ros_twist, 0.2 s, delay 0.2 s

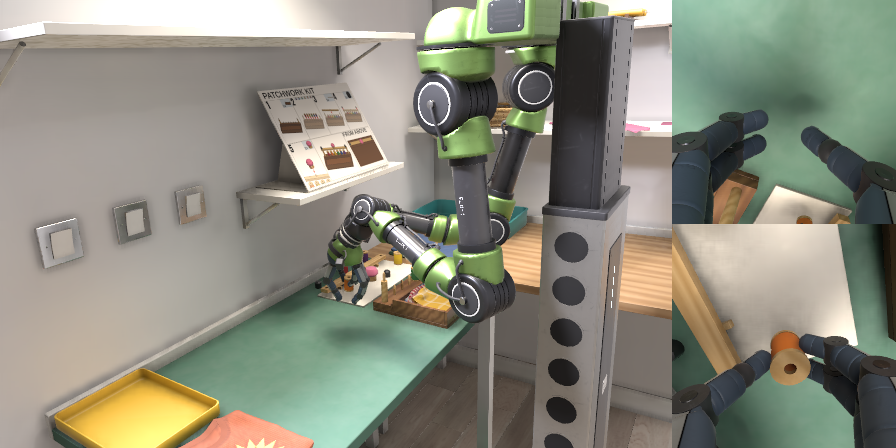R 535 -18 64, 3 0 -100, -98 21 -3, 21, tips 0 -18 145, 12 21 146, -12 21 146. L 398 174 113, 1 0 -100, 94 35 1, 27, tips 0 23 146, 12 -21 147, -12 -22 147. Base. Camera -361 1193 670, 58 -76 -28, -80 -59 -6

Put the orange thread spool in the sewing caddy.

right_twist: {linear: {x: -0.088, y: -0.069, z: 0.042}, angular: {x: 0.00, y: 0.00, z: 0.02}}
right_gripper: {position: 0.007}
right_thumb: {thumb_x: 0.000, thumb_y: 0.000, thumb_z: 0.000}
right_index: {index_x: 0.000, index_y: 0.000, index_z: 0.000}
right_middle: {middle_x: 0.000, middle_y: 0.000, middle_z: 0.000}
left_twist: {linear: {x: 0.000, y: 0.000, z: 0.000}, angular: {x: 0.00, y: 0.00, z: 0.00}}
left_gripper: {position: 0.027}
left_thumb: {thumb_x: 0.000, thumb_y: 0.000, thumb_z: 0.000}
left_index: {index_x: 0.000, index_y: 0.000, index_z: 0.000}
left_middle: {middle_x: 0.000, middle_y: 0.000, middle_z: 0.000}
cmd_vel: {linear: {x: 0.000, y: 0.000}, angular: {z: 0.00}}
